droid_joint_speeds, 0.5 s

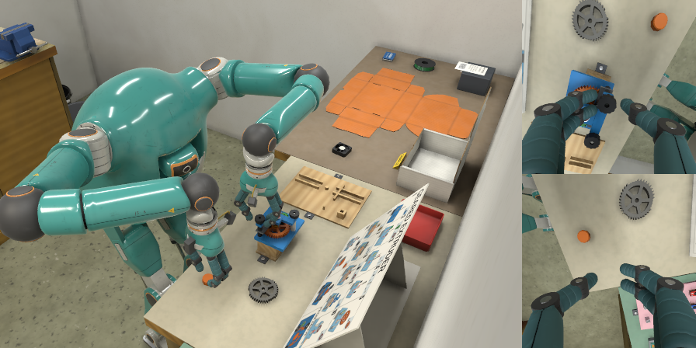R joints 123 81 -87 112 109 -87 59, 461 -242 979, -1 0 -100, 100 -6 -1, 29, tips 0 -24 145, 12 22 146, -12 23 146. L joints 124 37 -77 95 -75 90 -72, 442 -34 973, -1 1 -100, -92 -39 0, 30, tips 0 24 146, 12 -23 147, -12 -23 147. Torso joints 410. Base. Camera 937 -683 1783, -46 62 -64, 80 61 1

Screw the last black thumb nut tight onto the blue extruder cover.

[-0.01, 0.00, 0.00, 0.00, 0.00, 0.00, 0.00, 0.77, 0.000, 0.000, 0.000, 0.000, 0.000, 0.000, 0.000, 0.000, 0.000, 0.12, 0.01, -0.17, -0.02, 0.10, -0.12, 1.90, 0.76, 0.000, 0.000, 0.000, 0.000, 0.000, 0.000, 0.000, 0.000, 0.000, 0.001, 0.000, 0.000, 0.000]
